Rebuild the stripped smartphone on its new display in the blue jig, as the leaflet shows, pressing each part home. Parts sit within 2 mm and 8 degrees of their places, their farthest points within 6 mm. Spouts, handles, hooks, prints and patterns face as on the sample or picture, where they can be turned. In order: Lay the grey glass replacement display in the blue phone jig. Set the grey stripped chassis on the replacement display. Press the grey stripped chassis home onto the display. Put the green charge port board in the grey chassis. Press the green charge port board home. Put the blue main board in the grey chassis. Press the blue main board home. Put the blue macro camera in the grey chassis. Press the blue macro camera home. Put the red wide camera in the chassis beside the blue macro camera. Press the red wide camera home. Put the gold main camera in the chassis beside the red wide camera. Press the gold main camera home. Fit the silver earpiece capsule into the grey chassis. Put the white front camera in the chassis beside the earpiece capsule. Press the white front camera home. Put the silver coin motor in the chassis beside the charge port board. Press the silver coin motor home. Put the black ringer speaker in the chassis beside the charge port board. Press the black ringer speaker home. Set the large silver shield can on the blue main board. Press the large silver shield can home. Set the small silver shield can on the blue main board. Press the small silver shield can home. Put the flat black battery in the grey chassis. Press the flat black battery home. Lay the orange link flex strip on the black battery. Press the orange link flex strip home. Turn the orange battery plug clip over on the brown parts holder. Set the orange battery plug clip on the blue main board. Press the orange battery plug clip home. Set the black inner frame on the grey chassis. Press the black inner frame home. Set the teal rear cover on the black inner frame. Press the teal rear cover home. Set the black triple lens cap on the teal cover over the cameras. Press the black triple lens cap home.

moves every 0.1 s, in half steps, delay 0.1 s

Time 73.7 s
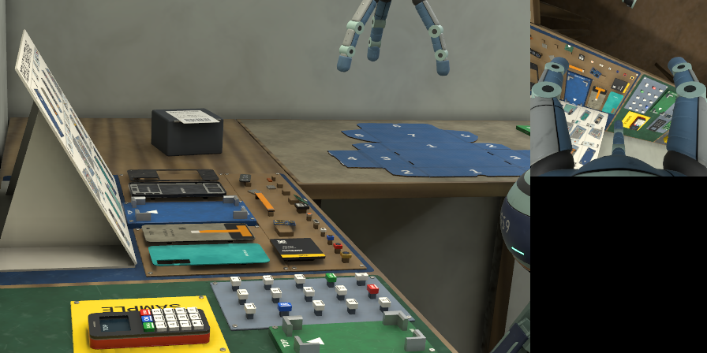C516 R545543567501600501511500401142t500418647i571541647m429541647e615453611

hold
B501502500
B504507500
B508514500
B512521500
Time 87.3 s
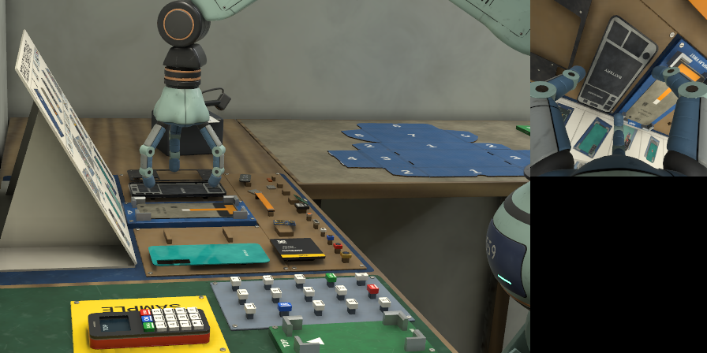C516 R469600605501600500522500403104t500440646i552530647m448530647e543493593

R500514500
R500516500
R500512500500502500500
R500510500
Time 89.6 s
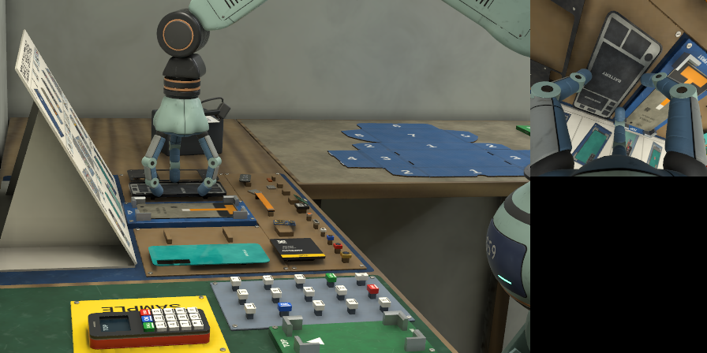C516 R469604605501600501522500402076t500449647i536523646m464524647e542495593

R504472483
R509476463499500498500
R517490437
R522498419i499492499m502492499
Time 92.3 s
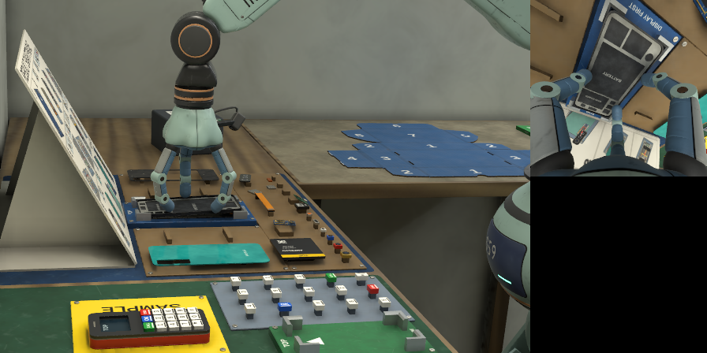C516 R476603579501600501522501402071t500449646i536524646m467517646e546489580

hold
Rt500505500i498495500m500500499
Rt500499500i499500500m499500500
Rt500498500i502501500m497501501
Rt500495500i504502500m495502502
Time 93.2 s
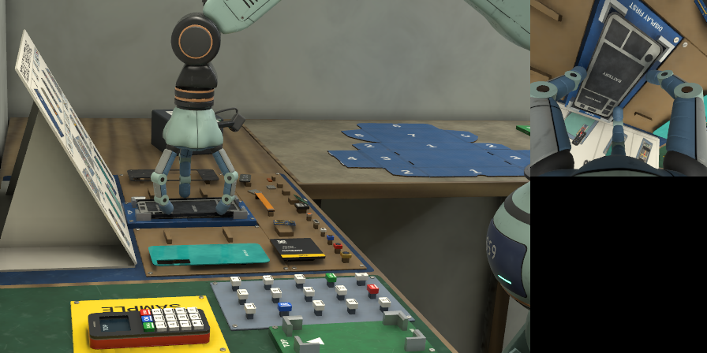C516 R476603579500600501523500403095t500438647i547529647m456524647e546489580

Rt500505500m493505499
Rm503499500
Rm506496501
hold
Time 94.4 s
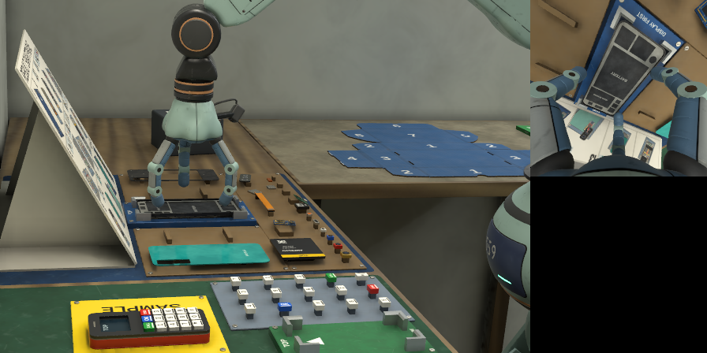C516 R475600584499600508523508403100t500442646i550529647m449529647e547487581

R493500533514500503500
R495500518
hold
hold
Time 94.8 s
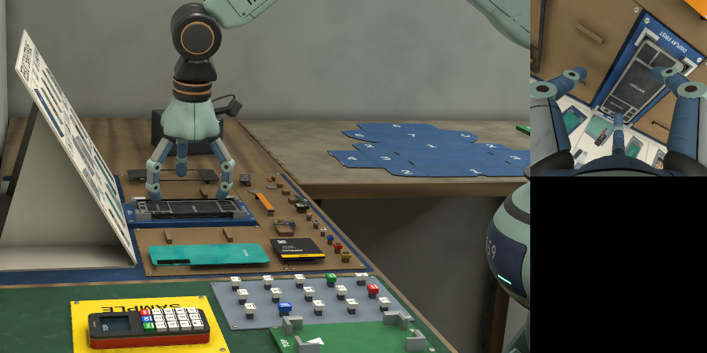C516 R473600590497599515522516404100t500442646i550529647m449529647e546488581

hold
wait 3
R500506500
R502512499
R502514499
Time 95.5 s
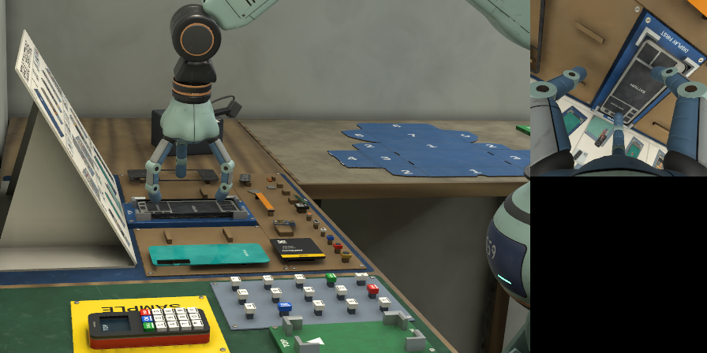C516 R474601589497599515522516404100t500442646i550529647m449529647e546488581

R500512500
R500510500
R500510500
R501518502
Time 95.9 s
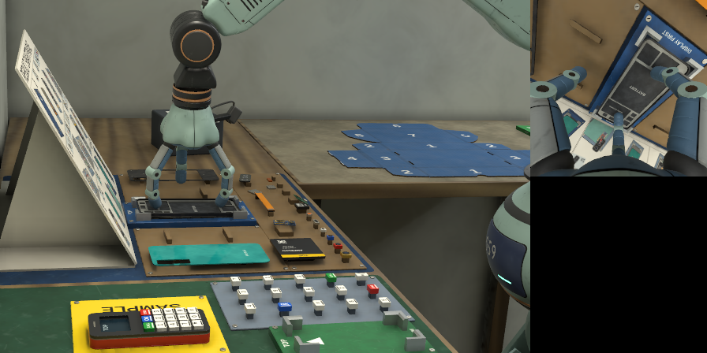C516 R474603589497599515522515404100t500442646i550529646m449529647e545489581

R501526502
R501534502
R501538502m501501500
R501540502
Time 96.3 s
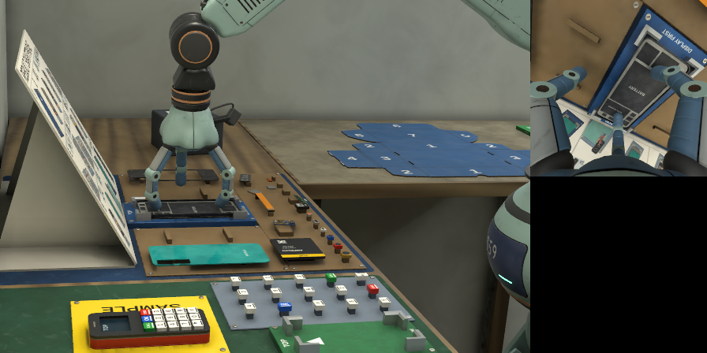C516 R474604589498599514522514404100t500442646i551527645m449528646e544490581

R501540502i499503503
R502540503
R502538503i498504504m501503502
R502528503i498505505
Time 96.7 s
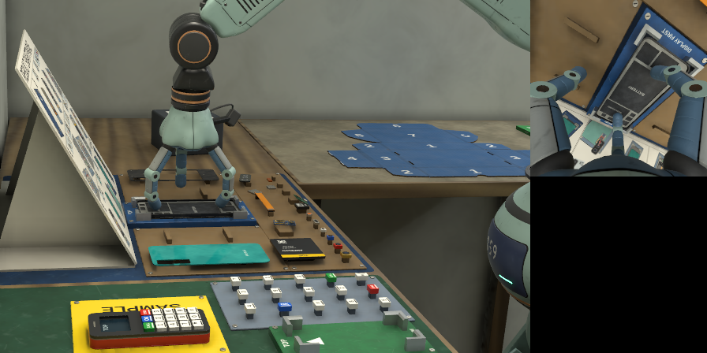C516 R474604589499599512522512403100t500442646i551527644m449527645e544491582

R502516503m501504502
R501504502i499505504m502504502
R500494500i500505503
R500488500m501500500
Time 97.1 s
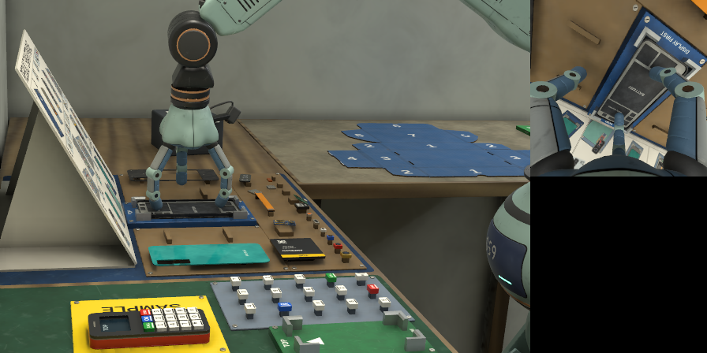C516 R474603589500599514523513404100t500442646i549529648m450531647e545490582

R500488500i501503500m500498499
R500492500i501498498
Ri501497497
hold
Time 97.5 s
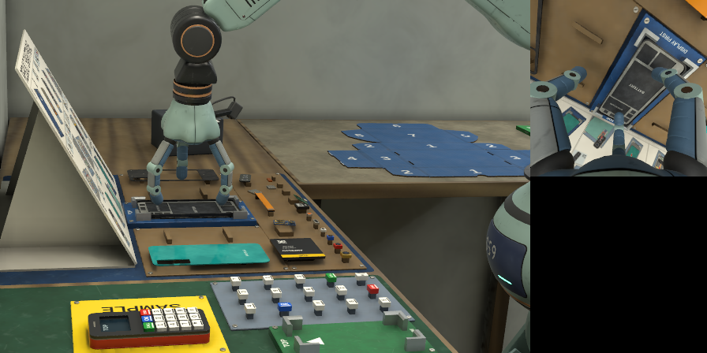C516 R474601589498599515522515404100t500442646i550531648m450529647e546488581

hold
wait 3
R503496501500502500500t500512500i489494500m510494500
R507490500502508499500
R520490501501522497500i491494500m509494500
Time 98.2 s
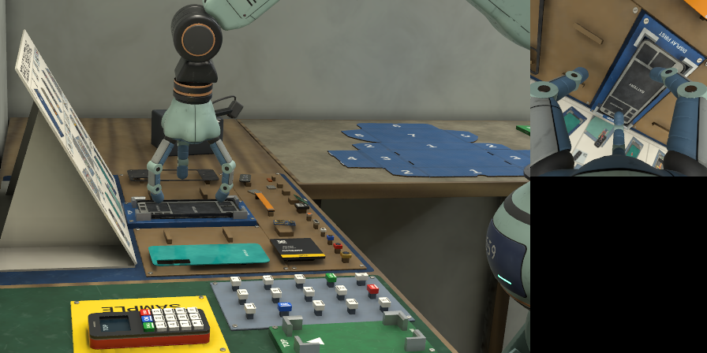C516 R474600589498599516521516403090t500448647i546527646m454527647e546488581

R535494503500540496500i496497500
R556498506498560494500t500503500i495496500m505497500
R571500507497576492500t500512498i484491497m515491497
R579498508496584491500t500501500i500501500m499500500
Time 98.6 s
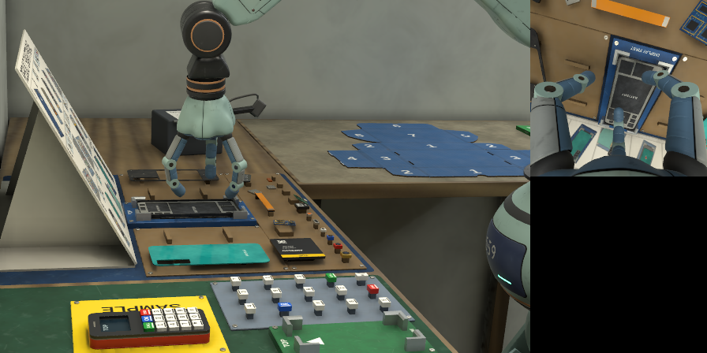C516 R486599590508599514478515404067t500457646i535520646m464521646e550483582

R580500510496586491500t500497500i504503500m496502500
R583500511495588492500t500494501
R582498509491588494500
R583498511490588495500
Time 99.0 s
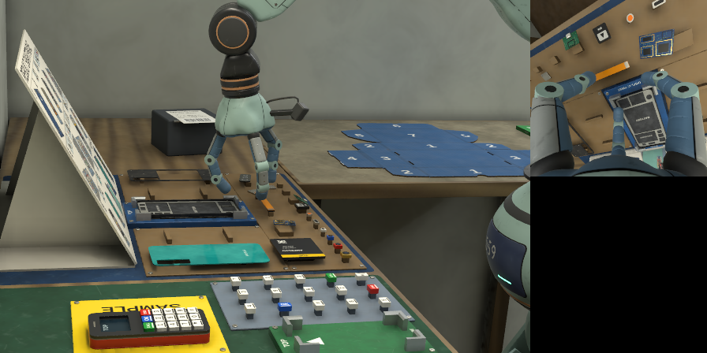C516 R502599592518598503430515430073t500455646i538523646m461522646e554479585

R583500511490588495500
R580500510491582497500
R573500510492576498500
R559500507494560499500
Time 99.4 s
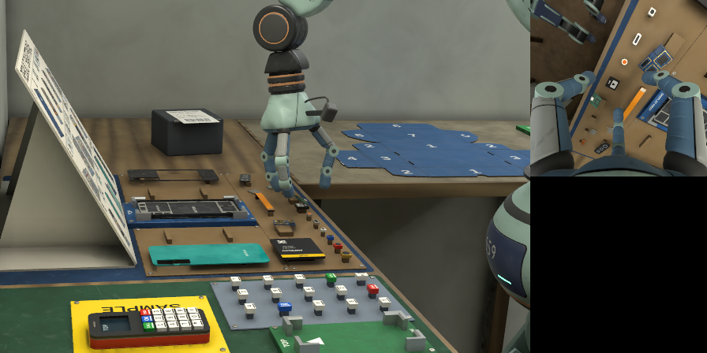C516 R522598593514597482401513493075t500455647i539523646m461522646e565469592

R541500505496542500500
R520500501497522499500
R508502502499508498500
hold
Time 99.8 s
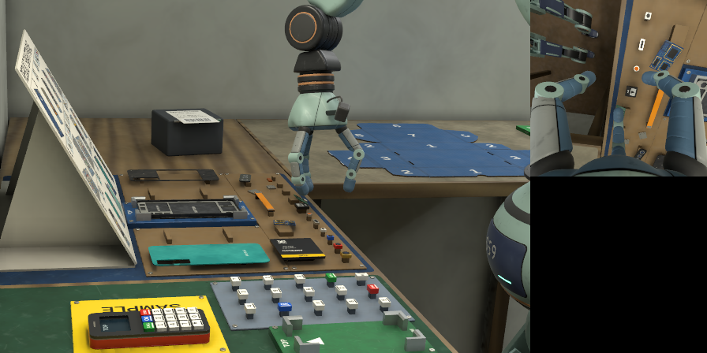C516 R528598594510597478402514514075t500455647i539523646m461522646e569466593

hold
hold
hold
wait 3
R499508498
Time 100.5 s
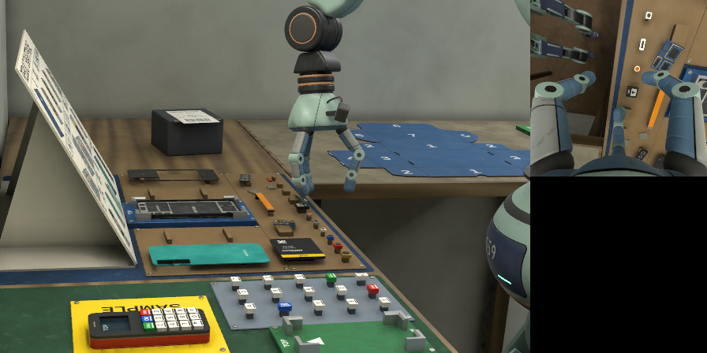C516 R528599594511597478402514513075t500455647i539523646m461522646e569467593

R501516497499502503500
R501520497
R502520499
R502518499
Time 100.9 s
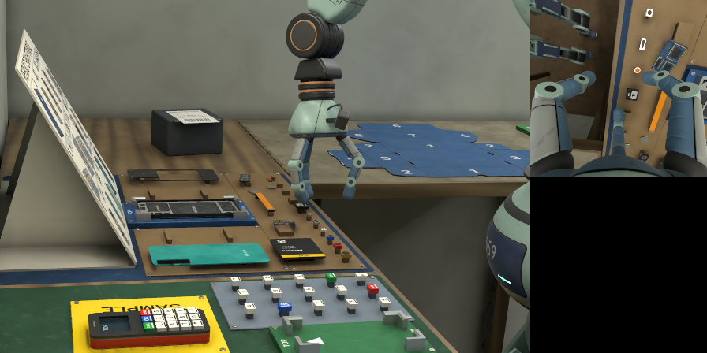C516 R528602594509597477402513514075t500455647i539523646m461522646e567468593

R500512500
R498506501
R498502504
R498500508
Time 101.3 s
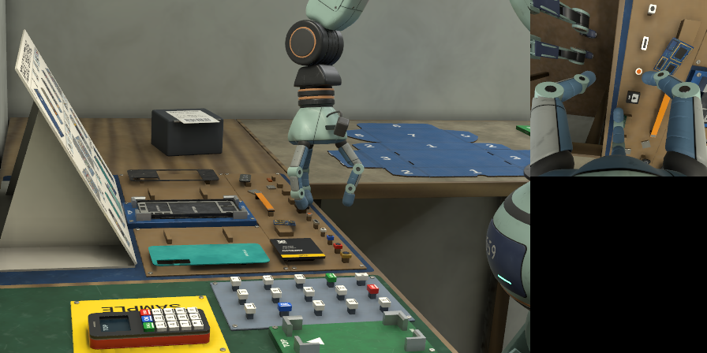C516 R527604594509597477402513514075t500455647i539523646m461522646e565469594

R496500512
R494500513
R494500516
R494500516
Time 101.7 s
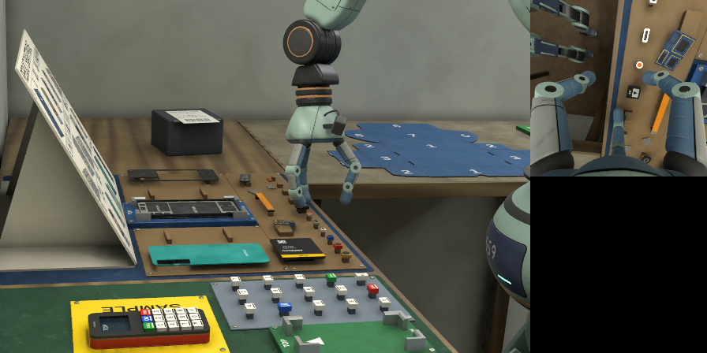C516 R526604597509597477402513514075t500455647i539523646m461522646e565470595

R494500516
R494500513
R496500512
R497500509
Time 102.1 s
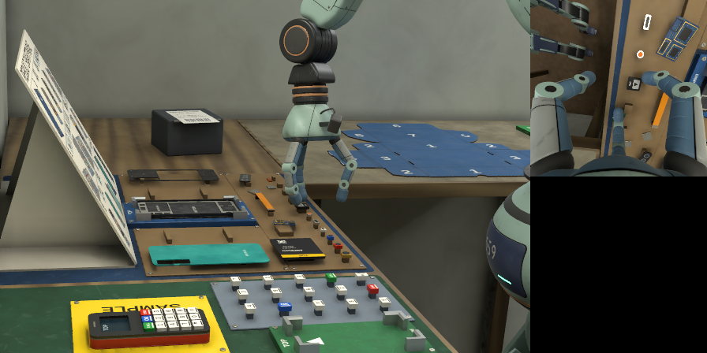C516 R525604600509597477402513514075t500455647i539523646m461522646e564471597

R497500507
R498498501
R501494497
R501488497
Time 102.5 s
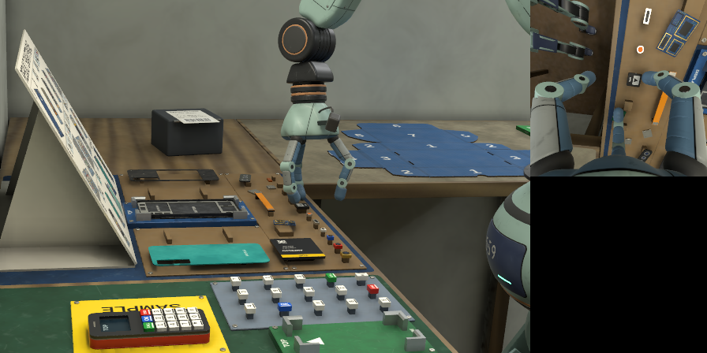C516 R525604600509597477402513514075t500455647i539523646m461522646e564471597

R502482499
R500482500
R500486500
hold
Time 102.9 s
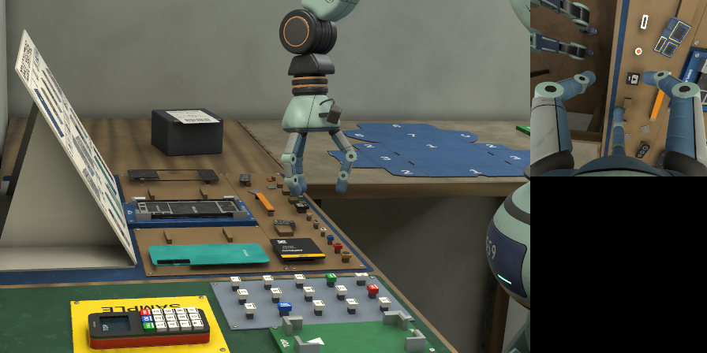C516 R525600600509597477402513514075t500455647i539523646m461522646e566469596

hold
hold
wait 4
R499500503502488499500t500508494i488493487m510494488
R497500507503474501500t500512489
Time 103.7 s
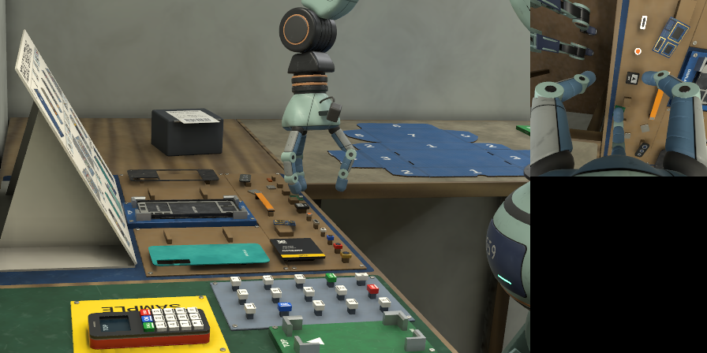C516 R525600600510597478402513513074t500455646i539523646m461522646e567468596

R496500512505454504500t500512487i490494489m511494488
R496500517506434506500t500510492i491495496m509495495
R494500520507420507500t500506496i491495499m509495498
R492500522508416509500t500504499i489493499m510494499
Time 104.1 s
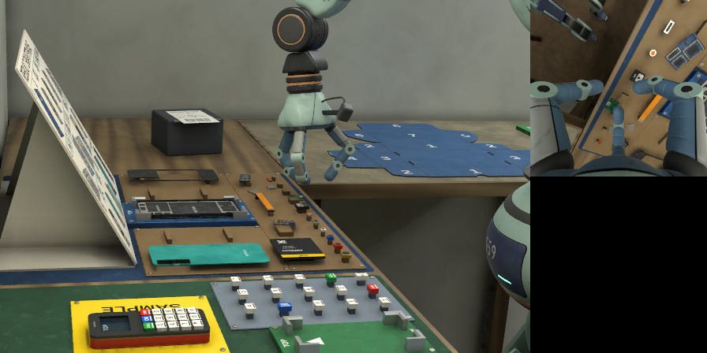C516 R524600604514598486404510474042t500470634i524514633m475514633e566469595

R492500522506412510500t500503499i490494499m511494499
R495500522505410511500t500505500i495497500m505497500
R496500524503412512500t500510500i496498500m505498500
R496500524501412513500t500504499i496498498m504498498
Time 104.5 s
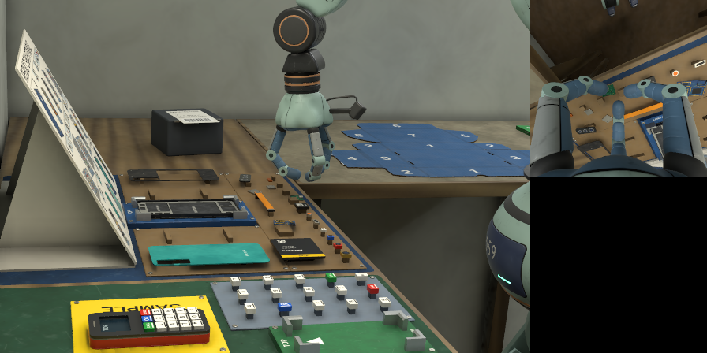C516 R523600610510600499447504415022t500477633i514508633m485509633e567468594

R495500522498418511500t500511493i484491488m516491488
R496502519497426509500t500504500i500499500m501499500
R495510515498446508500
R499518510499468506500t500499503i505504504m496503504
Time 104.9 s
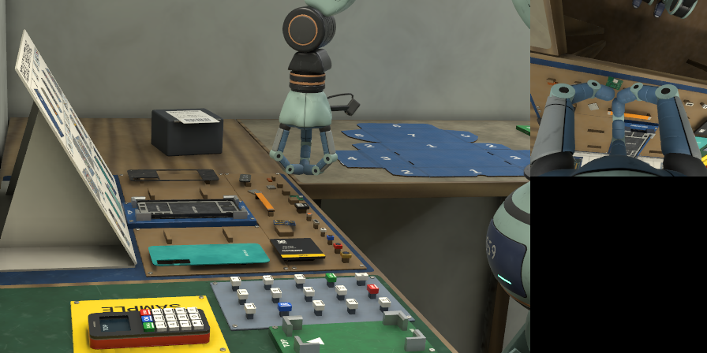C516 R521601614502600500498500400009t500484632i510505630m490505631e568468596

R500520504498486501500t500501501i503503502m497502502
R500518500500496500500
hold
R500504500
